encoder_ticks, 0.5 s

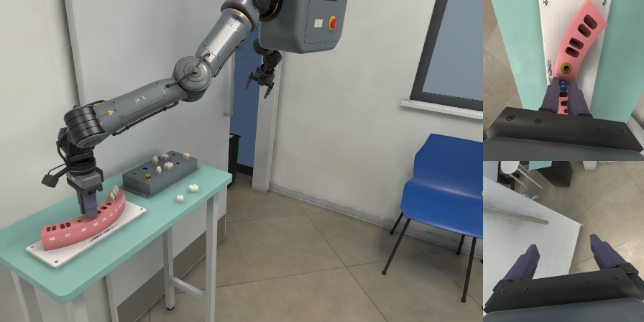R joints 85 35 -126 132 -84 -58 77, 360 -243 213, 51 -19 -84, -77 -54 -35, 94. L joints -15 48 58 38 -71 -50 -88, 120 778 81, 0 -1 -100, 100 0 0, 19. Torso joints 646. Base. Camera -683 1121 618, 57 -70 -42, -76 -65 6
3015,2450,611,3553,1096,1389,2921,94,1873,2593,2713,2484,1243,1477,1041,19,646,0,0,2048

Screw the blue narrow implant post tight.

3015,2452,611,3553,1097,1389,2919,94,1957,2496,2903,2550,1326,1246,1587,19,646,0,0,2048
